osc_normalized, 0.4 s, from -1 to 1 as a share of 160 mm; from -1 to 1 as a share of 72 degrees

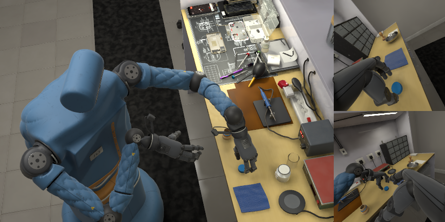R 451 180 181, 16 81 -57, 98 -19 0, 96, tips 17 -13 122, 29 106 123, 6 107 125, -18 107 121. L 639 284 50, 0 0 -100, -91 42 0, 52, tips 16 -12 124, 27 -81 125, 6 -81 125, -13 -40 67. Camera 1028 -530 1527, -43 46 -78, 80 60 -9

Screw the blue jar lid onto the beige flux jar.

[0.000, 0.000, 0.000, 0.000, 0.000, 0.000, -1.00, 0.000, 0.000, 0.000, 0.000, 0.000, 0.000, 0.000, 0.000, 0.000, 0.000, 0.000, 0.000, -0.001, -0.002, -0.206, -0.003, -0.005, -0.007, -0.07, 0.000, 0.000, 0.000, 0.000, 0.000, 0.000, 0.000, 0.000, 0.000, 0.000, 0.000, 0.000]
